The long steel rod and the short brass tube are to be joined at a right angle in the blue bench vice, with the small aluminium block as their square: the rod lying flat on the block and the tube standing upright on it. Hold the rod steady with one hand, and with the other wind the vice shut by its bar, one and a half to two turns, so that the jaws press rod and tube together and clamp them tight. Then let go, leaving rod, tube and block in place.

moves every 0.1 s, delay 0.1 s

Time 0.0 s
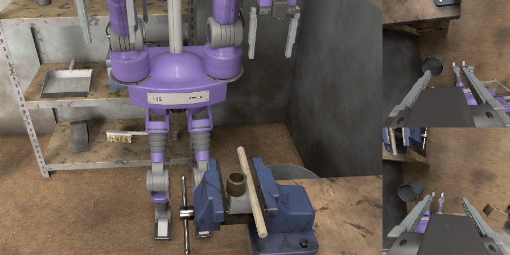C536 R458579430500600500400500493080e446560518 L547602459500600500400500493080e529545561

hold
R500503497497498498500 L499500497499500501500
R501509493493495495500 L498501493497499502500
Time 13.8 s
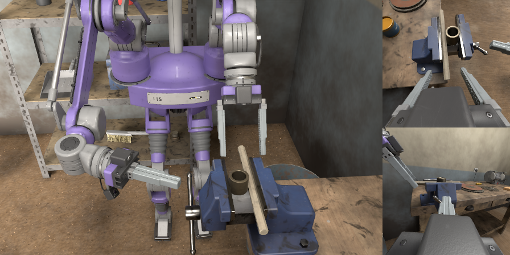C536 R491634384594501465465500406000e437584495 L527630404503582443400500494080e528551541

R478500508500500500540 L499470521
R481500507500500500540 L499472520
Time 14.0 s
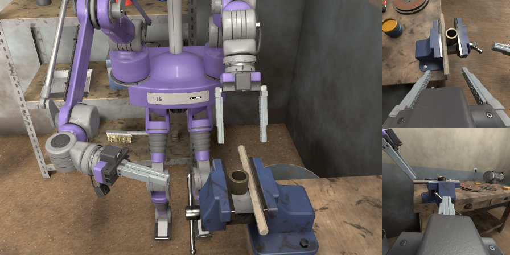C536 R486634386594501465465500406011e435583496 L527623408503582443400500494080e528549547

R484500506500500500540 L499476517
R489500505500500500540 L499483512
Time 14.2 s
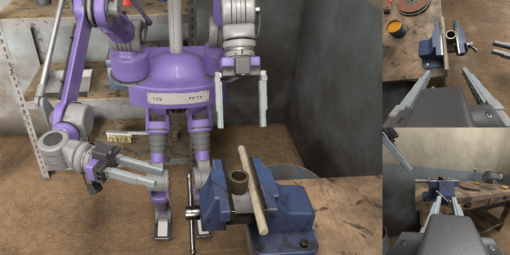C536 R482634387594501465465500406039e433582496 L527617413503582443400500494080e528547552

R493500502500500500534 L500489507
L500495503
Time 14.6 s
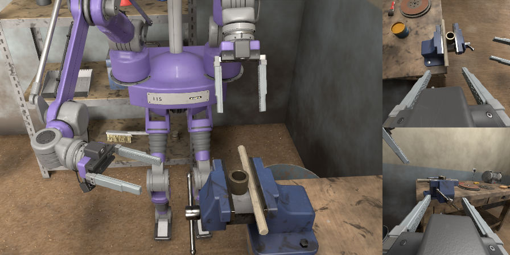C536 R479634388594501465465500406080e432582497 L526613415503582443400500494080e528547554

hold
L500500500
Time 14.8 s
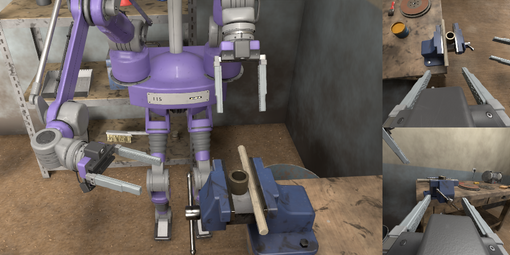C536 R479634388594501465465500406080e432582497 L526613415503582443400500494080e528547554

hold
hold
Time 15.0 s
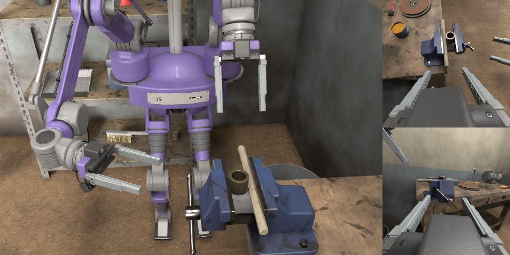C536 R479634388594501465465500406080e432582497 L526613415503582443400500494080e528547554

hold
hold
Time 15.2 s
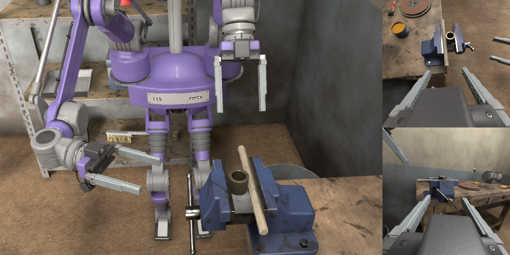C536 R479634388594501465465500406080e432582497 L526613415503582443400500494080e528547554

hold
hold
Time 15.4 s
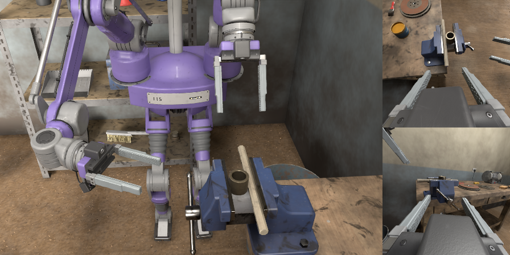C536 R479634388594501465465500406080e432582497 L526613415503582443400500494080e528547554

done
